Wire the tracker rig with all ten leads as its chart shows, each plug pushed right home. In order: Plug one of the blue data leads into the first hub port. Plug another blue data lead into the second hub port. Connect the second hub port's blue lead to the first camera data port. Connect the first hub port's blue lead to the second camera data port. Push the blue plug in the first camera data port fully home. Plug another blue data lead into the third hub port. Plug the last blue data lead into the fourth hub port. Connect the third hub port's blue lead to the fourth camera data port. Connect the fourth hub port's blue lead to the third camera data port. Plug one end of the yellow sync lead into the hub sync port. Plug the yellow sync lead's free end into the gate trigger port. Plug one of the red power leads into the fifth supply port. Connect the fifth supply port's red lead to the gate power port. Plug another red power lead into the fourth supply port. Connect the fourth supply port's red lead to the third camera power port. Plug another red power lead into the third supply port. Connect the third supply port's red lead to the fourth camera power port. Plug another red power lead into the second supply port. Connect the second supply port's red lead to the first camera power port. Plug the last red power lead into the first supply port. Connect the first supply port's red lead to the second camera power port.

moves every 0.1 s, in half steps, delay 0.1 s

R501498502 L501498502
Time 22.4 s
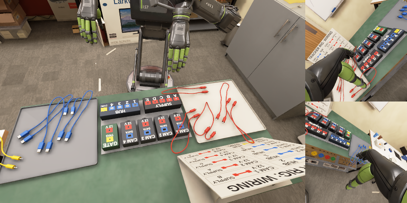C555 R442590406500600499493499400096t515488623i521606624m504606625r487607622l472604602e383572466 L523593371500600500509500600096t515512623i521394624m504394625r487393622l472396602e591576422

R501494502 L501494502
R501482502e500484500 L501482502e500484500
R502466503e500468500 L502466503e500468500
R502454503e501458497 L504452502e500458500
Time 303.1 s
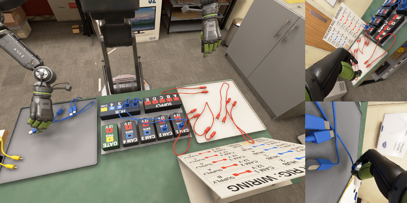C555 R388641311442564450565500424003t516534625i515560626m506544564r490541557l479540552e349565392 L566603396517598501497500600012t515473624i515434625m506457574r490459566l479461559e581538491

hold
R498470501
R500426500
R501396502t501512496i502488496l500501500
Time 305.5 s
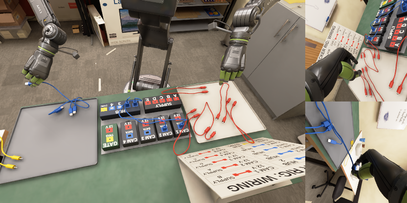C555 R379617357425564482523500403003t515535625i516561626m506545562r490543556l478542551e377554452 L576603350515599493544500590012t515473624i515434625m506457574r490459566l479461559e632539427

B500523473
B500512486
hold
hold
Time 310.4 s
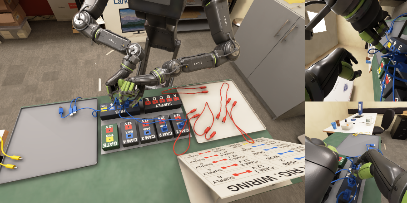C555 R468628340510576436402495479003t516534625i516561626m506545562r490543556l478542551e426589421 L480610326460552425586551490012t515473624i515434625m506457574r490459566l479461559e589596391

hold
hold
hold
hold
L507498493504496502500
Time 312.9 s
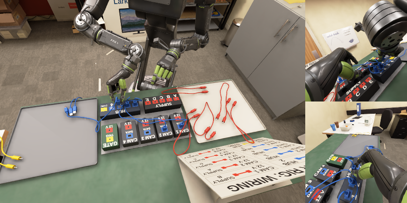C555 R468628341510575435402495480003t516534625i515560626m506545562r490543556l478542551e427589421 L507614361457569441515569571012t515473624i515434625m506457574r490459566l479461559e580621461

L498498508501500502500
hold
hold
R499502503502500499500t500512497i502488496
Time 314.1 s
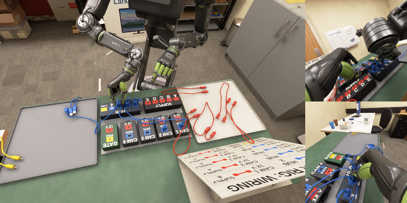C555 R469632340509577436402495480003t516534625i515560626m506545562r490543556l478542551e429591421 L507614362456568442513569571012t515473624i515434625m506457574r490459566l479461559e580621462

R498510501t501520493i503481492
Rt501522492i503480492
Rt502525490i504478491
Rt502526490i504477491
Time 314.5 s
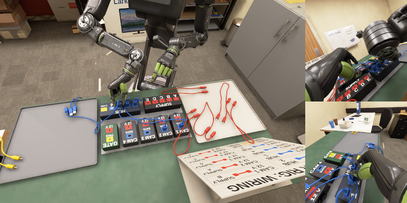C555 R469633340509577437402495480003t516534625i516559625m506545562r490543556l478542551e429591421 L507615362456569442513569571012t515473624i515434625m506457574r490459566l479461559e580621462

Rt501525490
Rt501524491i503476490
hold
hold
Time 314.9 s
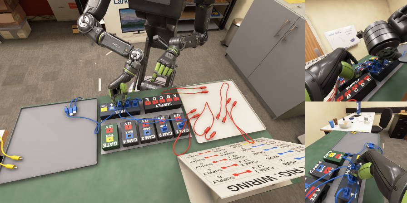C555 R469634341509577437402495480003t517534625i519559626m506545562r490543556l478542551e429591421 L507615362456568442513569571012t515473624i515434625m506457574r490459566l479461559e580621462

R498496501
R498490501499500498500
R497490499t501522492i502479491
R498494501499500498500t501515495i501485495
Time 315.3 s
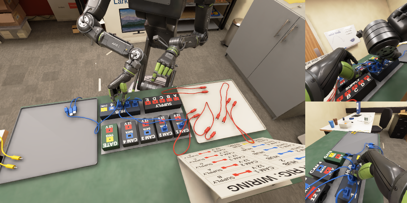C555 R469633341509577437402496480003t515534625i517559626m506545562r490543556l478542551e429591421 L506615362456569442513569571012t515473624i515434625m506457574r490459566l479461559e580621462

R499496503t501512496i502489496
Rt502513496
Ri502488496
hold
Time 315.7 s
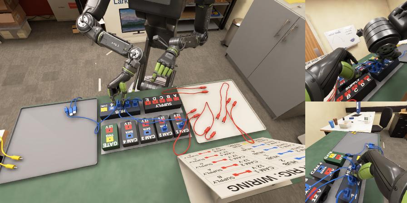C555 R468632340510577437402496480003t515534625i516560626m506545562r490543556l478542551e429591421 L506615362456569442513569571012t515473624i515434625m506457574r490459566l479461559e580621462

hold
hold
R499500503
R499502503
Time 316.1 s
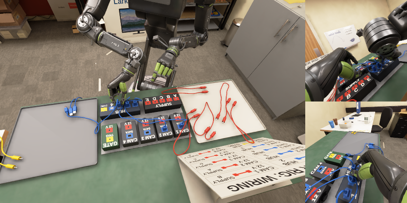C555 R468632340510577437402496480003t515534625i515560626m506545562r490543556l478542551e429591421 L506615362456569442513569571012t515473624i515434625m506457574r490459566l479461559e580621462

R499502503
hold
R499502503
hold
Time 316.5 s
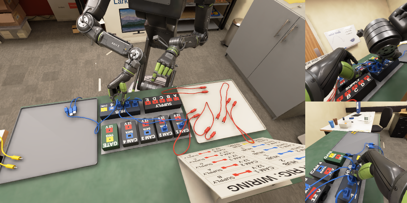C555 R469633341510577437402496480003t516534625i515560626m506545562r490543556l478542551e429591422 L506615362456569442513569571012t515473624i515434625m506457574r490459566l479461559e580621462

hold
hold
Rt500516495i502484495
R501502502t500517494i503483494
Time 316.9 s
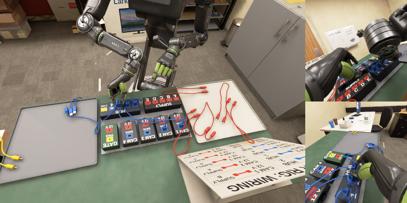C555 R469633341510577437402496480003t516534625i516560626m506545562r490543556l478542551e429592422 L506615362456569442513569571012t515473624i515434625m506457574r490459566l479461559e580621462

R501504502501500502500
R499506503t501521493i504480493
R499508503501500502500t501524491i504477490
Rt502527489i504474488
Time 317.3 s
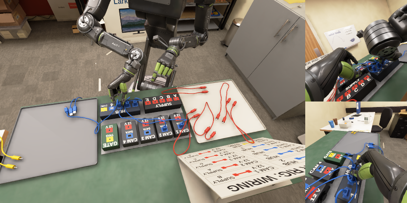C555 R469634341509577437402496480003t516535625i518560626m506545562r490543556l478542551e429592422 L507615362456569442513569571012t515473624i515434625m506457574r490459566l479461559e580621462

R498504501501500502500t501529487i503471486
R498504501t502533485i503469484
Rt502534484i505468483
Rt503538481i507464480
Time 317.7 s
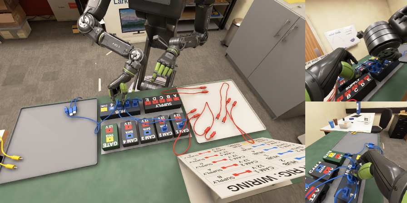C555 R469634341509577437402495480002t516535625i516559626m506545562r490543556l478542551e429592422 L506615362456569442513569571012t515473624i515434625m506457574r490459566l479461559e580621462

R499504503t504541478i508462477
R499506503499500503500t504541477i507461476
R499510503i508461476
R499512503502500503500t504540478
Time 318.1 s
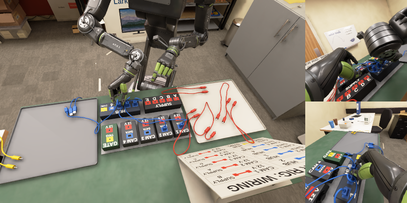C555 R469634341508577437402494480002t516535624i516559626m506545562r490543556l478542551e429592422 L507614362456569442513569571012t515473624i515434625m506457574r490459566l479461559e580621462

R499516503503500505500i508460476e507498496
R499520503501500506500
R498524504503500505500
R499528506504500507500
